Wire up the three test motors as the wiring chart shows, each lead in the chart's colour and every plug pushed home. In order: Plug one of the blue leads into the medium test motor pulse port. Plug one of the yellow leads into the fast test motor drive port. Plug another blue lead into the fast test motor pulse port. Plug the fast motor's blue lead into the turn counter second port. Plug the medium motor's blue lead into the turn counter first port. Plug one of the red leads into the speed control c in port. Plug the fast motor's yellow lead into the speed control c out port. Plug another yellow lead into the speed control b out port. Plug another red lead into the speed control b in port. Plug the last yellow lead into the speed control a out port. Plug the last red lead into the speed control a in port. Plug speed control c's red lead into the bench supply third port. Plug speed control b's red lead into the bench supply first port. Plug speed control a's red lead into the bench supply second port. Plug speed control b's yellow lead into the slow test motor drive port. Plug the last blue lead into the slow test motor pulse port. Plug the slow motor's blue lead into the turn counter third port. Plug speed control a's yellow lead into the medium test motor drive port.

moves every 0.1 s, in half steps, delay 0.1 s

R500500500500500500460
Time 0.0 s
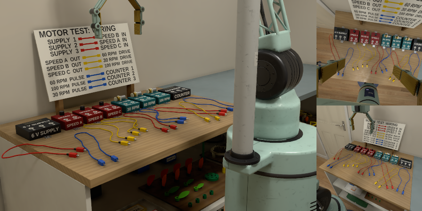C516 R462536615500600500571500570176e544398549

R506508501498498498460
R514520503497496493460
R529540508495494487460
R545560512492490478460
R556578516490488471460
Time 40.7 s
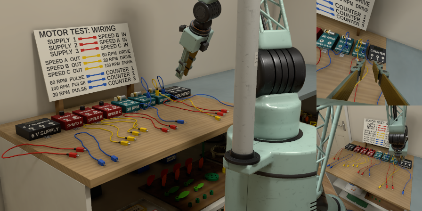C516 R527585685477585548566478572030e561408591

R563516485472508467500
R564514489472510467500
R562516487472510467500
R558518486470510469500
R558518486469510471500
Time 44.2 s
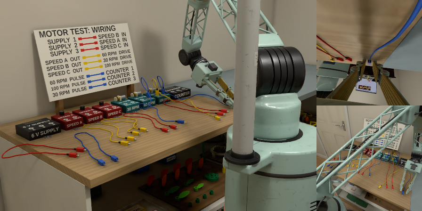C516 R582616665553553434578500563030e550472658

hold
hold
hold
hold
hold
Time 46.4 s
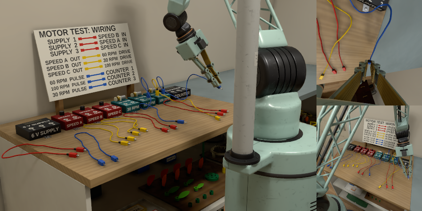C516 R563595682553584508556458571012e542426614

R457484540528488531500
R455482539526490532500
R455482539523490534500
R454482541521492533500
R454482541519492535500
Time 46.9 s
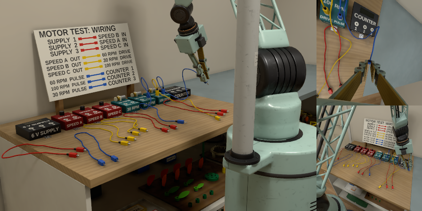C516 R550590693530590533560456566012e548417603

R452482543517492536500
R452482543514492540500
R452484545512492541500
R453494547510492541500
R453504549506492540500
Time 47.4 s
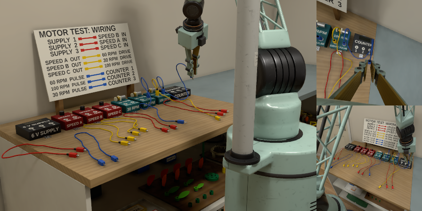C516 R537586703499589545569468565012e556414600

R455520546500492539500
R464538535492494537500
R477550530489496532500
R490554518491496525500
R497544512493498515500
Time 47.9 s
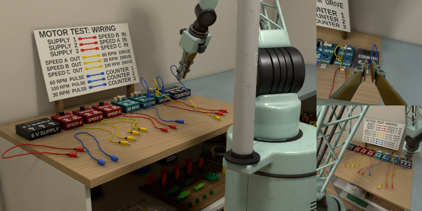C516 R526593712470586542572492569012e563422614

R501530506496500507500
R502514502
R502504502500500500500
hold
hold
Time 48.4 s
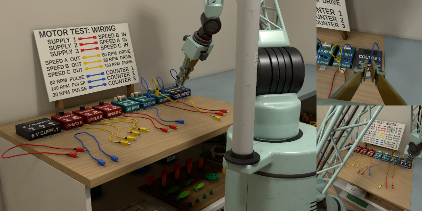C516 R525600713463585538572500570012e565427621

R502506500
R502510500
R500520500
R500526500
R500530500
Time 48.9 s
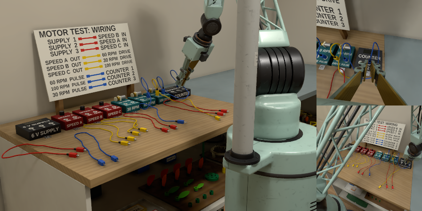C516 R526602713463585538571500570012e565428623

R500530500
R500524500
hold
hold
R500508500
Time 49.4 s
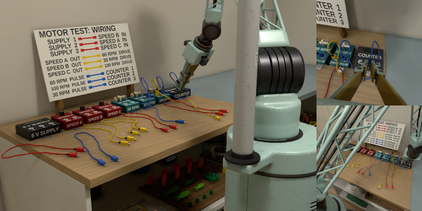C516 R525606714462584539571500570012e565431626

R500500500
hold
R502498500
hold
hold
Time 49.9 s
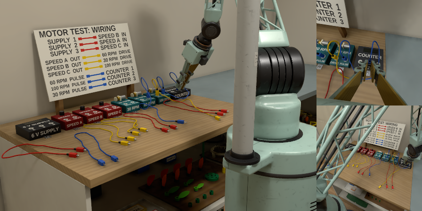C516 R525605714463585538572500570012e565430625

R502500500500500500518
hold
hold
hold
hold
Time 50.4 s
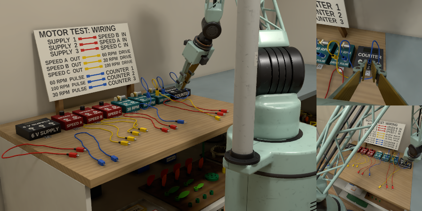C516 R526606714463585537571501570025e565430626

hold
R500496498
R503486495503502497500
R508470490506502493500
R514446481507502485500
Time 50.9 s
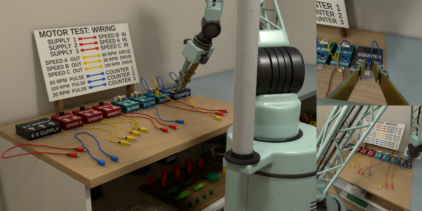C516 R526604713464585539572498570030e565429624

R517424469509504479500
R508408461512504474500
R500408453511502470500
R487428438505498466500
R480456420501496465500
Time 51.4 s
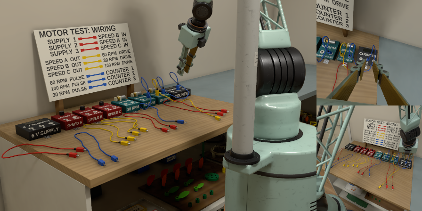C516 R528583704482586547570478567030e561414602

R474486404493494464500
R473510390488494461500
R469522385484492462500
R469522387481490463500
R471518389479490463500
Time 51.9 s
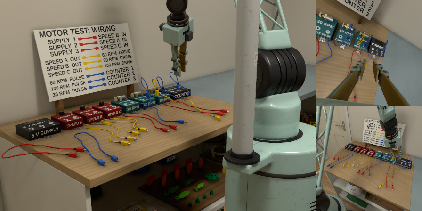C516 R522580678508590542556461573030e548407583

R470520393477490462500
R471518398477490464500
R472520400475490466500
R475524407472492467500
R477530415472494467500
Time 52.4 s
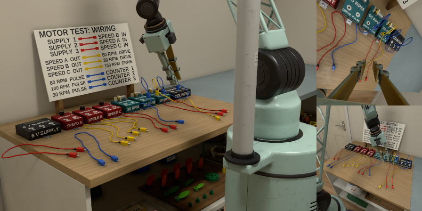C516 R515585651533590530535459584030e531409577

R478536420470494467500
R478540424470496467500
R479540428470496467500
R481540428472498467500
R484540431472500469500
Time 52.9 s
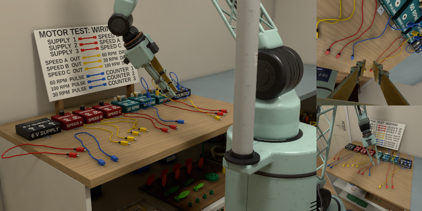C516 R510593630557581513520471594030e508421582

R485540437470500469500
R492540449469504471500
R502542464471510471500
R510544480473516474500
R515542489474518478500
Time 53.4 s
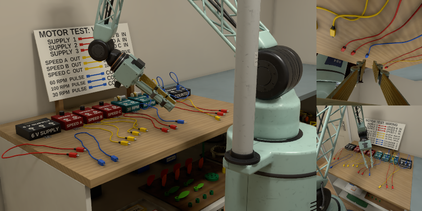C516 R508603617577563493517490598030e485441590

R513532495479516485500
R511520498488510491500
R506510499495504495500
hold
R500500500500500500500
